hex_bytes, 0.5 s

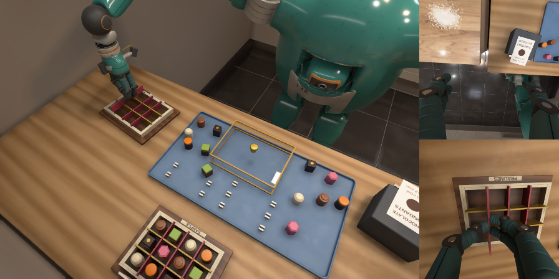R -274 551 602, 6 99 -8, 79 -10 -61, 0, tips 0 -8 145, 12 7 146, -12 7 146. L 602 319 189, 0 100 0, -85 0 52, 126, tips 0 75 145, 12 -74 147, -12 -74 147. Base. Camera 614, -1 80 60, 100 1 0

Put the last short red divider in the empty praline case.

8067ED8A0800800800FFF800800800800800800800800800800800800800800800000800800800800800800800800800800800800
